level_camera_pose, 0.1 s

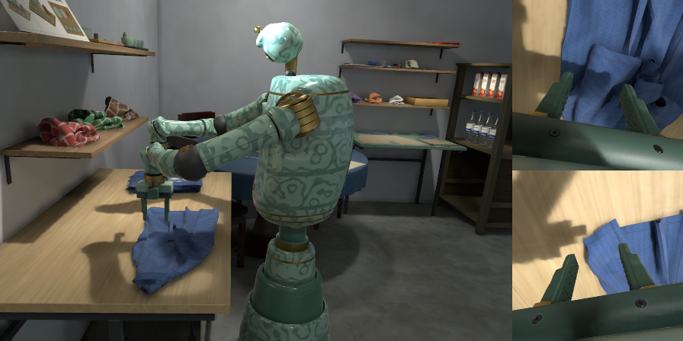R -370 463 1515, -1 100 -1, 100 1 4, 52. L -312 506 1223, 0 100 0, 100 0 5, 60. Base. Camera 1397, 1 26 97, 100 -5 0
R407616629499600499600501504052 L422626556500600500600500505060 B500500500

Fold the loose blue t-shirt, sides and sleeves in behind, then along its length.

R408616629499600499600501504052 L421633554500600500600500505060
